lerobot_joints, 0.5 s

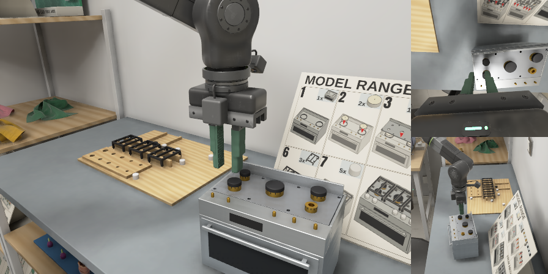R joints 43 45 73 0 62 -40, 426 -434 166, 0 0 -100, -5 -100 0, 23. Torso joints 482. Base. Camera 5 -650 393, 80 49 -36, 51 -86 -4
{"j1.pos": 43.2, "j2.pos": 44.7, "j3.pos": 73.1, "j4.pos": 0.1, "j5.pos": 62.1, "j6.pos": -40.2, "grip.pos": 21, "t1.pos": 481.6, "forward.pos": 0.0, "left.pos": 0.0, "turn_left.pos": 0.0}

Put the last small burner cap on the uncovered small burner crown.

{"j1.pos": 31.1, "j2.pos": 42.6, "j3.pos": 76.0, "j4.pos": 0.0, "j5.pos": 61.4, "j6.pos": -27.6, "grip.pos": 21, "t1.pos": 481.6, "forward.pos": -0.1, "left.pos": 0.1, "turn_left.pos": 0.0}
